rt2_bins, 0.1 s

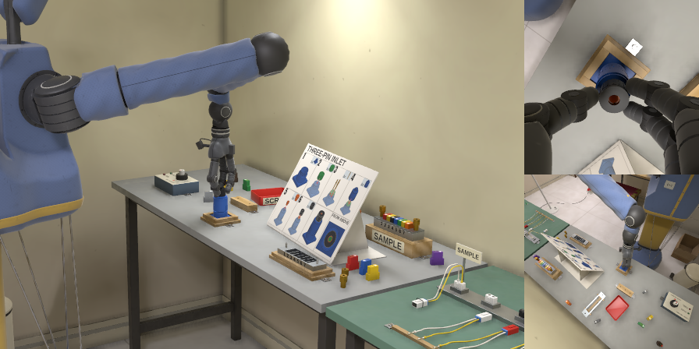R 686 -142 115, 0 1 -100, 91 41 1, 28, tips 0 -26 177, 15 25 178, -15 25 178. Camera -1012 -2245 859, 65 72 -25, 75 -66 1

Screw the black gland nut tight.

0 127 128 137 128 126 133 172 128 122 128 128 134 128 128 133 128
